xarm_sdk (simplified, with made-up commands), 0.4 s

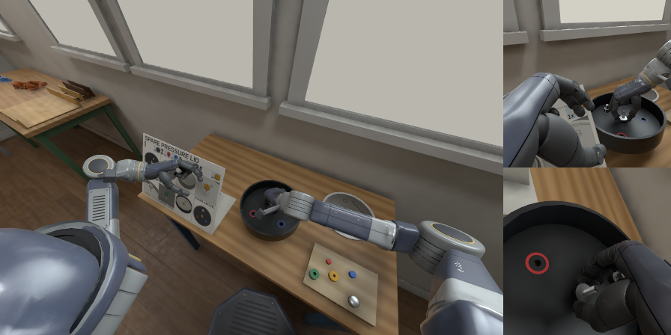R 448 19 946, 0 0 -100, 85 53 0, 17, tips 15 31 124, 25 64 126, 5 63 125, -10 40 59, -21 40 53. L 378 276 1120, -10 -72 -68, -80 46 -38, 45, tips 15 -17 124, 24 -77 125, 6 -77 125, -10 -40 66, -22 -39 60. Base. Camera 112 20 1557, 65 15 -74, 23 -97 0
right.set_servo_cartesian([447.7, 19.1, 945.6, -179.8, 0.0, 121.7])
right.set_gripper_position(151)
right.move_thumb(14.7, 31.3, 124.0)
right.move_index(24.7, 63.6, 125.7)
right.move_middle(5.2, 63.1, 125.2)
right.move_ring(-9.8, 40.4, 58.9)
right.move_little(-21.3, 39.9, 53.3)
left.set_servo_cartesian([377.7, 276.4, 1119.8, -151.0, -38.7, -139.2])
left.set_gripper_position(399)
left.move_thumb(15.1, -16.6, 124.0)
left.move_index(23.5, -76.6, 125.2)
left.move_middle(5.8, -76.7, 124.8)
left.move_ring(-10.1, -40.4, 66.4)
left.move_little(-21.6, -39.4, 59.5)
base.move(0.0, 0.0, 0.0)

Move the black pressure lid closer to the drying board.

right.set_servo_cartesian([449.2, -38.5, 936.6, -180.1, 0.1, 130.2])
right.set_gripper_position(22)
right.move_thumb(17.4, 52.3, 117.0)
right.move_index(22.0, 50.3, 121.8)
right.move_middle(6.2, 53.4, 121.4)
right.move_ring(-9.8, 41.3, 57.5)
right.move_little(-21.2, 40.8, 51.8)
left.set_servo_cartesian([377.0, 274.9, 1120.3, -151.1, -38.6, -139.1])
left.set_gripper_position(401)
left.move_thumb(15.2, -16.4, 124.0)
left.move_index(23.4, -76.6, 125.0)
left.move_middle(5.8, -76.8, 124.8)
left.move_ring(-10.2, -40.4, 66.6)
left.move_little(-20.9, -39.3, 59.4)
base.move(0.1, 0.0, 0.0)
